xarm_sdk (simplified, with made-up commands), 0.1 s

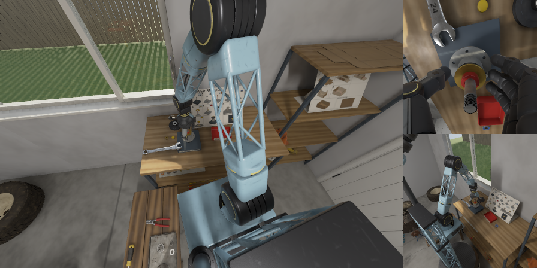R 575 84 120, -1 -1 -100, 90 -44 0, 70, tips 0 -48 176, 30 45 177, 0 45 178, -30 46 178. Camera 10 179 854, 57 -20 -80, -33 -94 0
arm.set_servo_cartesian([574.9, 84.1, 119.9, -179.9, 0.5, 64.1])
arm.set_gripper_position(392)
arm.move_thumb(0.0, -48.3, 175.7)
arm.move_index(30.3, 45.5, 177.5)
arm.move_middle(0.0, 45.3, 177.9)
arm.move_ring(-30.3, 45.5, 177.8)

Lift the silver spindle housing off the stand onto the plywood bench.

arm.set_servo_cartesian([575.0, 84.2, 112.7, -180.0, 0.4, 64.1])
arm.set_gripper_position(426)
arm.move_thumb(0.0, -51.3, 176.0)
arm.move_index(30.3, 49.0, 177.7)
arm.move_middle(0.0, 48.8, 178.1)
arm.move_ring(-30.3, 48.8, 177.9)
